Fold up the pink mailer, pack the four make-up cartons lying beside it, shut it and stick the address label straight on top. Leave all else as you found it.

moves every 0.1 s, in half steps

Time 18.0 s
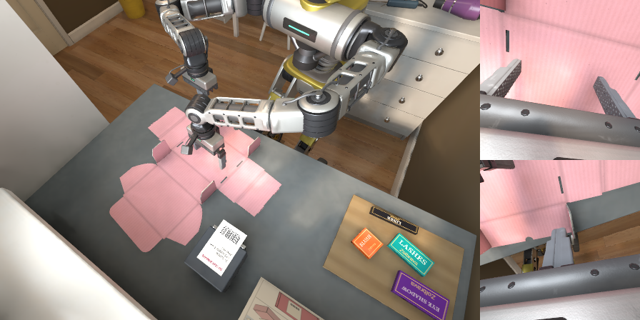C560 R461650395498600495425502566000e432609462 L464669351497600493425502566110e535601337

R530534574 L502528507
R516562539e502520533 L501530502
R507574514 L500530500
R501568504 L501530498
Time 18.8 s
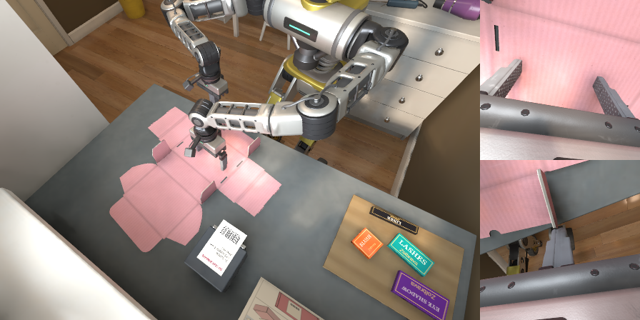C560 R466667405497600497425500566000e433615470 L464674352495600494425500566108e535604337

hold
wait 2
R495502495
hold
hold
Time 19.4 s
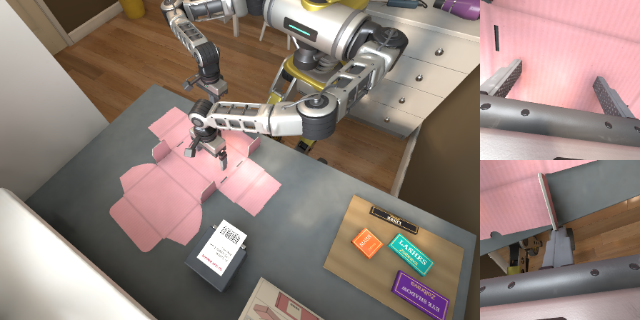C560 R465667405497600497425500566000e433615470 L464674352495600494425500566108e535604337

hold
R495500495
R490498489502498499500
R487488486
R484478483503500497500
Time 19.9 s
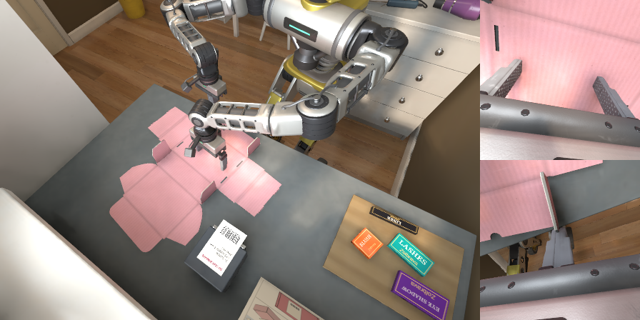C560 R465666404498600499424500565000e433615469 L464674352495600494425500566108e535604337

R477470477503502497500
R473468470503500497500 L502532499
R467470462505500497500
R462478457505502495500
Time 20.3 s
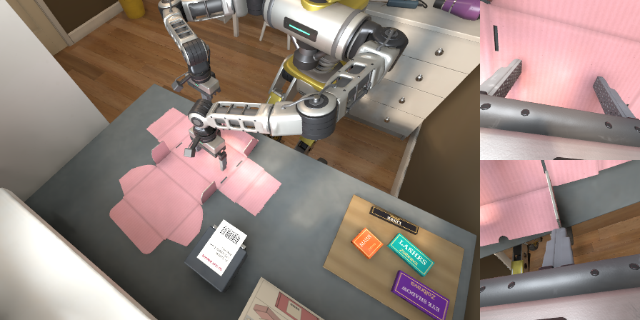C560 R461659399502600503424500565000e432612464 L464674352495600494424500565109e535604337

R456488453505502495500
R455498451505500497500
R455510453505500497500
R460514456505500495500
